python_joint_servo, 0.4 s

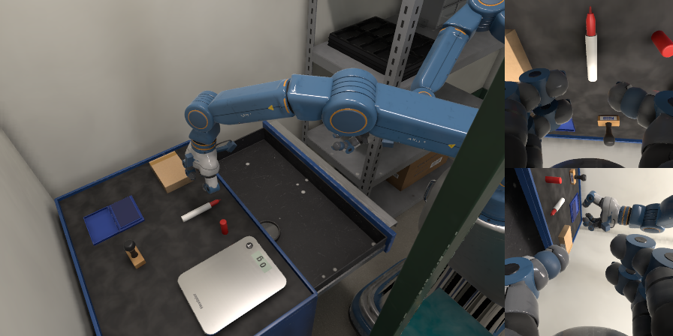R joints -5 71 41 118 -22 -38 -49, 358 307 311, 25 95 -19, 5 19 98, 33, tips 0 -29 116, 15 27 117, -15 27 117. L joints 39 54 -5 41 -16 61 -36, 504 639 236, 9 17 -98, -100 -1 -9, 31, tips 0 27 108, 15 -26 109, -15 -26 109. Torso joints 213. Camera -116 837 902, 61 -35 -71, -54 -84 -6
right.servo_j([-0.081, 1.237, 0.710, 2.053, -0.378, -0.658, -0.854])
right.gripper.move(0.033)
right.move_thumb(0.000, -0.029, 0.116)
right.move_index(0.015, 0.027, 0.117)
right.move_middle(-0.015, 0.027, 0.117)
left.servo_j([0.684, 0.948, -0.083, 0.720, -0.286, 1.072, -0.634])
left.gripper.move(0.031)
left.move_thumb(0.000, 0.027, 0.108)
left.move_index(0.015, -0.026, 0.109)
left.move_middle(-0.015, -0.026, 0.109)
torso.move(0.213)

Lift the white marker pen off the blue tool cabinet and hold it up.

right.servo_j([-0.082, 1.230, 0.713, 2.057, -0.372, -0.656, -0.853])
right.gripper.move(0.034)
left.servo_j([0.684, 0.943, -0.081, 0.720, -0.287, 1.078, -0.634])
left.gripper.move(0.030)
left.move_thumb(0.000, 0.028, 0.108)
left.move_index(0.015, -0.025, 0.109)
left.move_middle(-0.015, -0.025, 0.109)
torso.move(0.179)
